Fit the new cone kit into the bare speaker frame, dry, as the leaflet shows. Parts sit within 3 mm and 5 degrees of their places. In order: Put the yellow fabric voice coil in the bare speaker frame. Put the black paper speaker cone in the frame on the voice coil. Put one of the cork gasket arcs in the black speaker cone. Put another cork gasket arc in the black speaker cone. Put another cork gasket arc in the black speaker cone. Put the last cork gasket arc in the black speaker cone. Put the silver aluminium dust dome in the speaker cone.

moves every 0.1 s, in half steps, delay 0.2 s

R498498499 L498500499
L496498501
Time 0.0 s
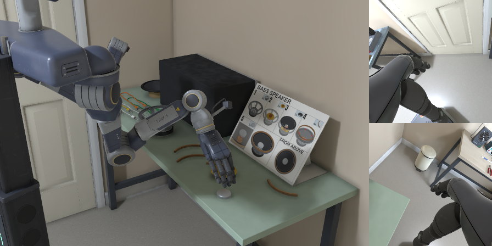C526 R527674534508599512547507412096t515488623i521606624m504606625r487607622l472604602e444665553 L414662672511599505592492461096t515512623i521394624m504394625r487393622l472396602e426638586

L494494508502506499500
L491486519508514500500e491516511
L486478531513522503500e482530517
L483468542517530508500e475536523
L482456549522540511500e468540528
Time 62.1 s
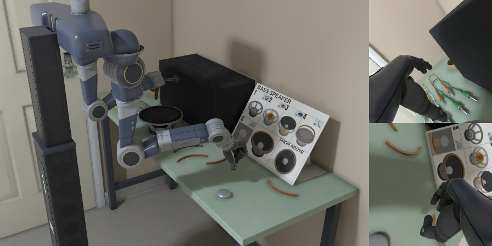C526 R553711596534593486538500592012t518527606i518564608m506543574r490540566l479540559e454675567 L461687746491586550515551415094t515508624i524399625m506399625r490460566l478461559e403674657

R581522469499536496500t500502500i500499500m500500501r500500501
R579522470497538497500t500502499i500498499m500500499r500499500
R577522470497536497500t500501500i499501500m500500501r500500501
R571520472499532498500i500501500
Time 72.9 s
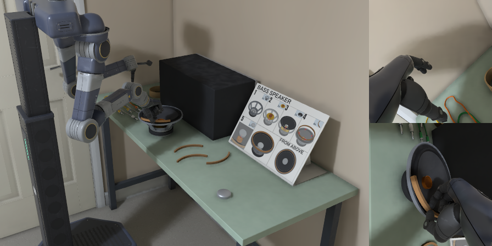C526 R465705687539592493518500598000t517536606i519554608m506544566r490542559l479541554e403670600 L425687807491586551515551416094t515508624i524399625m506399625r490460566l478461559e368674719

Rt500498500i500502500
Rt500496501i500503500
Rt500497500
Rt500499500i500504500m500500502r500500501l500500501
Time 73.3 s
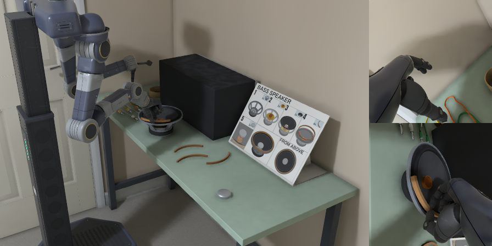C526 R465705687539592493518500598000t517535606i519556608m506544566r490542559l479541554e403670600 L426687808491586551515551416094t515508624i524399625m506399625r490460566l478461559e368674719

Rt500502499i499503499m500499505r500500502l500499502
R499498498t501502500m500500505l500500503
Rm500500505r500500502l500500503
Rm500500502r500500502l500500502
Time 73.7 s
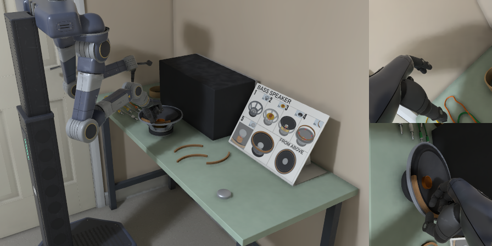C526 R465705687539592493518500598003t517534606i519560608m506543570r490542561l479540555e403670600 L426687808491586551515551416094t515508624i524399625m506399625r490460566l478461559e368674719

R498498501m500500502l500500502
R498496501r499500502
R498494499l500499501
R499492498m500500501r500500502
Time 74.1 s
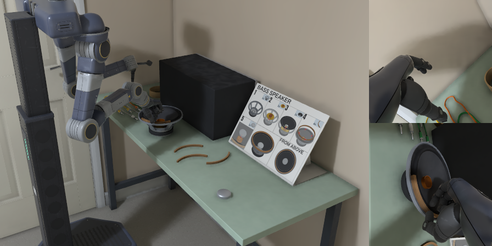C526 R465705687539592493518500598003t518534606i518560608m506544573r490542563l478540558e404670600 L426687808491586551515551416094t515508624i524399625m506399625r490460566l478461559e368674719

R499488498r500499501
R499480498r500499501l501500501
R498468499r500499501
R498462499
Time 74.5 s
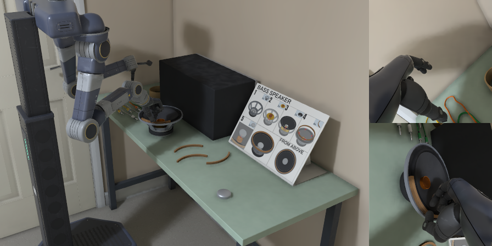C526 R465702687539592493518499598003t518534606i518560608m506543574r490541565l478539559e404670600 L426687808491586551515551416094t515508624i524399625m506399625r490460566l478461559e368674719

R498474499
hold
hold
hold
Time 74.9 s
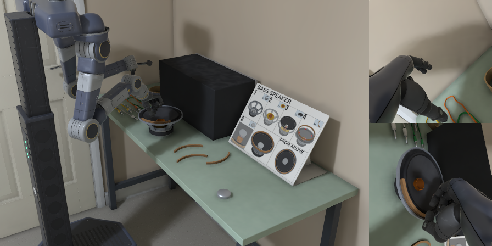C526 R465696687539592493518499598003t518534606i518560608m506543574r490540566l479539560e404671602 L425687808491586551515551416094t515508624i524399625m506399625r490460566l478461559e368674719

R516492483500496500500t500495500i499504500
R535488468500492500500
R547506454500486500500e494500502
R557530443500482500500i500501500
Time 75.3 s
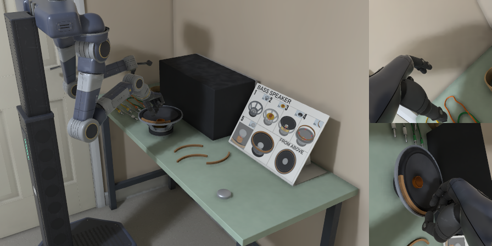C526 R469695684539592495515500599008t518531606i518563608m506544574r490540566l479539560e403671603 L425687808491586551515551416094t515508624i524399625m506399625r490460566l478461559e368674719

R563540437500480500500
R567540436500478500500
R567540436500478500500
R567540436500478500500
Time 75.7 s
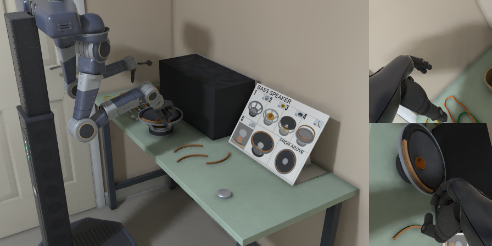C526 R483703671539592500500500600010t518530606i518564608m506544574r490540566l479539560e403672606 L426687807491586551515551416094t515508624i524399625m506399625r490460566l478461559e368674719

R567540436498478499500
R564540439498478499500
R553540446500482500500
R544540457500486500500
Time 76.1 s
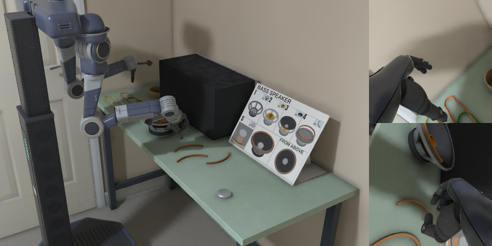C526 R500713656538592508482499598010t518530606i518564608m506544574r490540566l479539560e412675625 L426687808491586551515551416094t515508624i524399625m506399625r490460566l478461559e368674719

R529538469498490499500
R516534481498494499500
R506520492
hold
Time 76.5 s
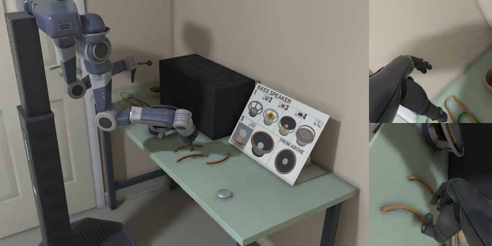C526 R506721650537592510476499597010t518530606i518564608m506544574r490540566l479539560e423674635 L426687807491586551515551416094t515508624i524399625m506399625r490460566l478461559e368674718

hold
R498512499
R497526497
R497528497499502498500
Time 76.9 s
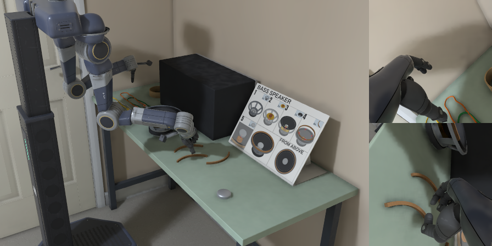C526 R506723650537592509475500597010t518530606i518564608m506544574r490540566l479539560e423673635 L425687807491586551515551416094t515508624i524399625m506399625r490460566l478461559e368674718

R499522498
R498516501
R498512501
R498508499
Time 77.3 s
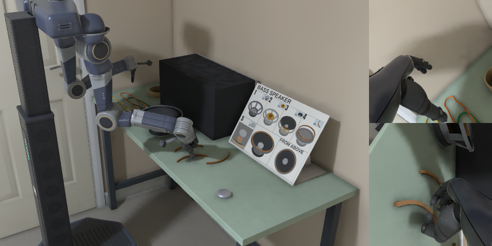C526 R506728650538592509476500597010t518530606i518564608m506544574r490540566l479539560e423674635 L426687807491586551515551416094t515508624i524399625m506399625r490460566l478461559e368674718

R499502498
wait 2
Rt500504500i500496500
Rt500505500i500495500
hold
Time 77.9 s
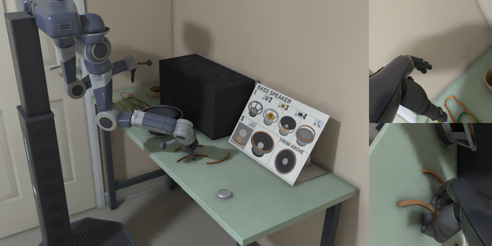C526 R506730650538592509476500597010t518530606i518564608m506544574r490540566l479539560e423674635 L426687807491586551515551416094t515508624i524399625m506399625r490460566l478461559e368674718

Ri501495500
Rt500501500i501495500
Rt500501500i501495500
Rt500502500i500495500
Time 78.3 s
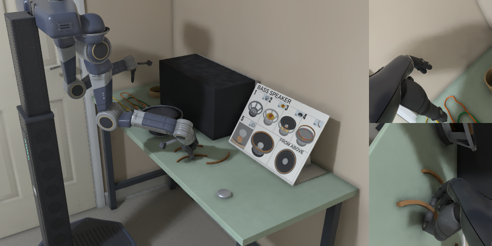C526 R506730650538592509476500597002t518535606i518558608m506543574r490540566l479539560e423674635 L426687807491586551515551416094t515508624i524399625m506399625r490460566l478461559e368674718

Rt500503500i500495500
Rt500500499i500499499
Rt500502498i500498498m500500498r500500498l500500498
Rm500500497r500500497
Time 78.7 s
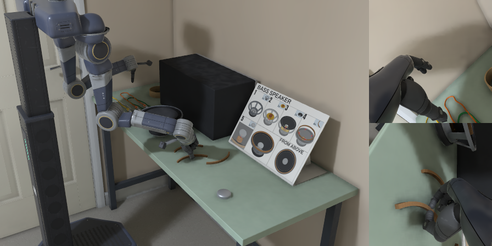C526 R506729650538592509476500597000t517536607i519554608m506543574r490540566l479539560e423674635 L425687807491586551515551416094t515508624i524399625m506399625r490460566l478461559e368674718

Rm500500497l500500497
Rm500500497r500500497
Rm500500497l500500498
Rr500501498l500501498
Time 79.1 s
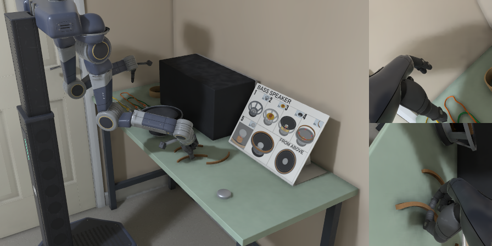C526 R506730650538592509476500597000t517536606i519554607m506544571r490540563l479540557e423674635 L426687807491586551515551416094t515508624i524399625m506399625r490460566l478461559e368674718

hold
R498496501
R498492501
R498486499
R496478501500498500500
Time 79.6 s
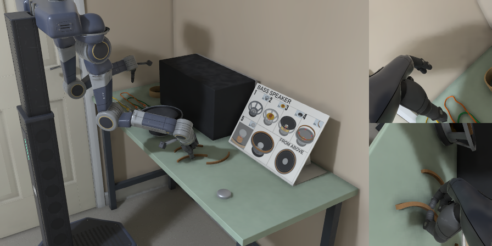C526 R506729650538592509476500597000t517536606i519554607m507544569r490541561l478541555e423674635 L426687807491586551515551416094t515508624i524399625m506399625r490460566l478461559e368674718

R487464512500492500500
R476450525500486500500
R466434536500482500500
R460424542500478500500
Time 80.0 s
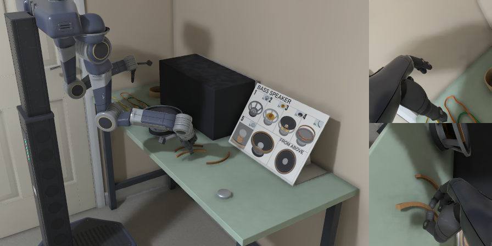C526 R503721653538592511471501596000t517536606i519554607m507544569r490541561l478541555e421674634 L426687807491586551515551416094t515508624i524399625m506399625r490460566l478461559e368674718

R450426553500474500500
R444434561501472502500
R438450569502470501500
R434464575502468499500
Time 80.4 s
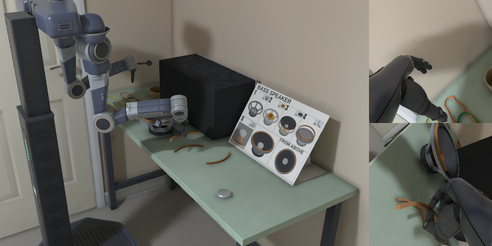C526 R493705665535592518453501588000t517536606i519554607m507544569r490541561l478541555e418674632 L425687807491586551515551416094t515508624i524399625m506399625r490460566l478461559e368674718

R432478575500468500500i500497499m500500499
R430486578501468502500
R429490580501468502500i500498499
R431490579502470499500
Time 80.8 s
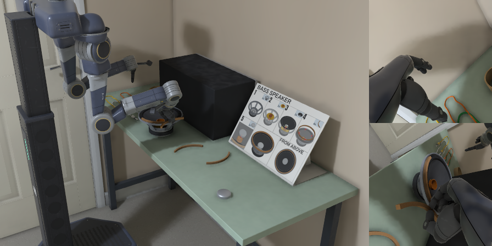C526 R478700682529592526433501574000t517536606i519554608m507544568r490541561l478541555e416675629 L425687807491586551515551416094t515508624i524399625m506399625r490460566l478461559e368674718

R430490578502470499500e501498518
R428492578501468502500
R429492580501468502500
R434492576500470500500
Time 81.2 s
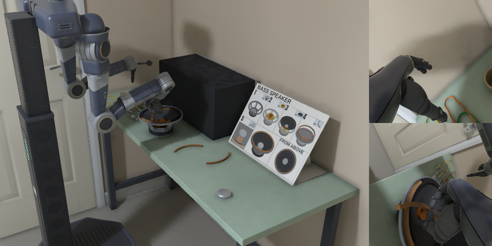C526 R461698700522592532417500556000t517536606i519554607m507544568r490541561l478541555e416674633 L426687807491586551515551416094t515508624i524399625m506399625r490460566l478461559e368674719

R442502566502474499500
R450516553502480501500
R465524537501486502500
R479524520502492499500
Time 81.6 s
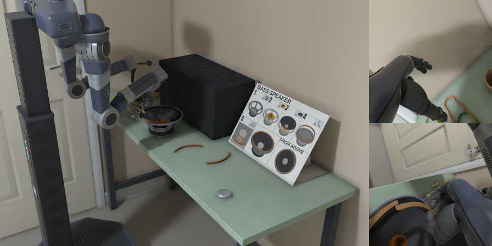C526 R448699716515592536408500538000t517536606i519554607m507544568r490541561l478541555e417673639 L425687808491586551515551416094t515508624i524399625m506399625r490460566l478461559e368674718

R490516507
hold
hold
hold
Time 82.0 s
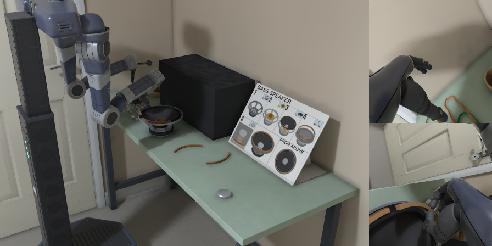C526 R445703719514592537406500535000t517536606i519554607m507544568r490541561l478541555e417673639 L425687808491586551515551416094t515508624i524399625m506399625r490460566l478461559e368674718

hold
R502506501500502500500
R505514503
R504514501
R501510498
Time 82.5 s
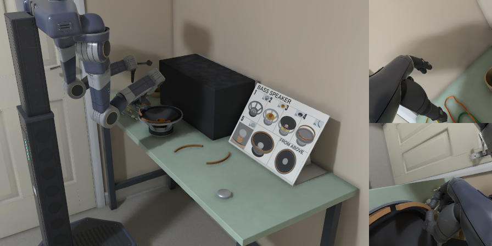C526 R446704720514592537407500536000t517536606i519554607m507544568r490541561l478541555e417673639 L425687808491586551515551416094t515508624i524399625m506399625r490460566l478461559e368674718

R497506497
R497502497
hold
hold
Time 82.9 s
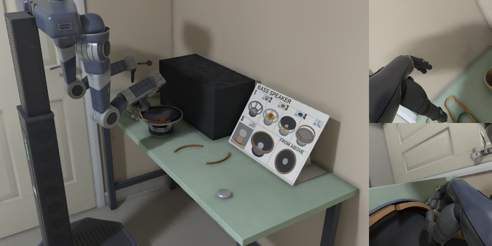C526 R446706719514592537407500536000t517536606i519554607m507544568r490541561l478541555e417673639 L425687808491586551515551416094t515508624i524399625m506399625r490460566l478461559e368674718

R499500496
R496500495t500501500
R497498497i500499500
Rt500499500i500501500
Rt500498500i500502500
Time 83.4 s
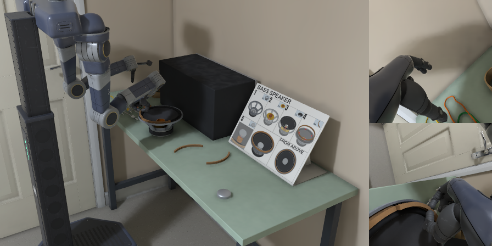C526 R446706719514592537407500536000t517535606i519554608m507544568r490541561l478541555e417673638 L425687808491586551515551416094t515508624i524399625m506399625r490460566l478461559e368674718

Rt500497500i500503499
Ri500502500
Rt501500500i499504500m500500502r500500502l500500501
Rt500502500m500500504l500500502
